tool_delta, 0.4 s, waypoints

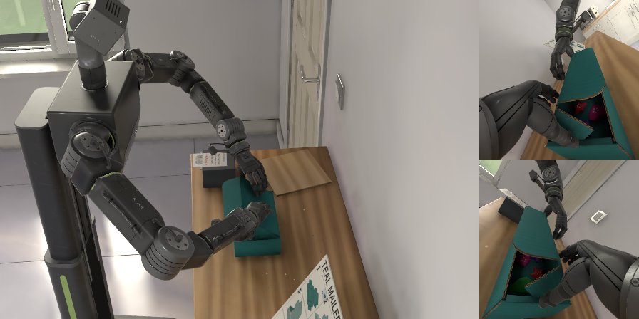R 21 1293 1396, 13 94 32, 36 -35 87, 73, tips 13 -4 105, 17 82 106, 3 82 106, -10 83 102, -24 83 89. L 10 1293 1551, 17 94 -30, -46 34 82, 73, tips 13 3 105, 18 -83 105, 4 -81 105, -11 -78 102, -23 -78 90. Base. Camera 1397, -1 60 80, 100 2 0

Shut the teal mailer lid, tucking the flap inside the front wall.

R447492463496500500501t500500500i500500500m500500500r500499500l501501500 L447509464504500500501t500500500i500500500m500498500r500495500l500495498 B500500500
